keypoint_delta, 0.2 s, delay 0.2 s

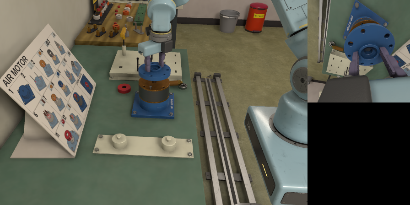R 29 428 829, 0 100 0, -80 0 -60, 45. Base. Camera 574, 1 58 81, 100 -2 0

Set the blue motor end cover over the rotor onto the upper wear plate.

R500517500493499495508499506 B500500500
